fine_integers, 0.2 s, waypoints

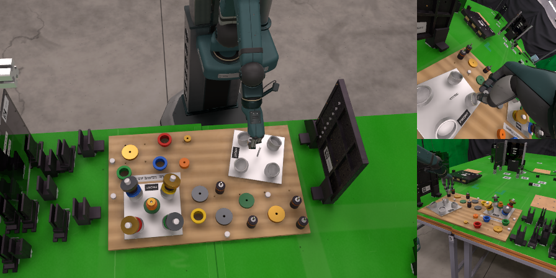R 525 -38 169, 1 -1 -100, 99 -11 1, 7, tips 16 33 124, 21 51 124, 4 59 126. Base. Camera 1157 -405 1448, -46 15 -88, 22 97 6
52492,-3814,16928,23258,20899,88,685,1597,3321,12416,2137,5080,12412,384,5932,12589,0,0,0

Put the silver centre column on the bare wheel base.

51834,-55,15462,22523,21806,172,0,1461,4214,12131,2069,4849,12307,454,5321,12321,2,1,0
